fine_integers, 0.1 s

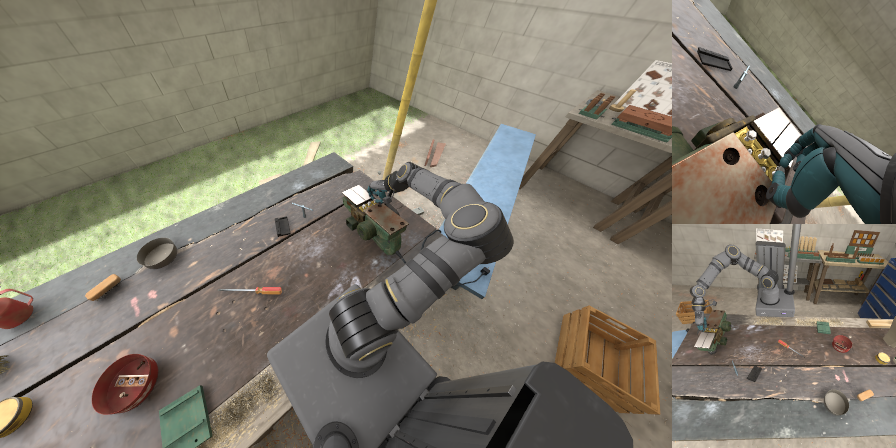R 380 -379 944, 1 -2 -100, 100 0 1, 2, tips 15 27 91, 16 47 91, 6 37 57. Base. Head -38 52. Camera -2 111 1559, 49 -39 -78, -62 -78 0
37973,-37948,94379,22011,22081,-102,211,1459,2747,9068,1553,4735,9146,563,3700,5717,0,0,0,-6689,8994

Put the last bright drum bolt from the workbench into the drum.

37929,-37893,94288,22726,21357,-111,0,1551,3040,8981,1641,4431,8957,556,3700,5786,-3,-18,1,-6675,8993
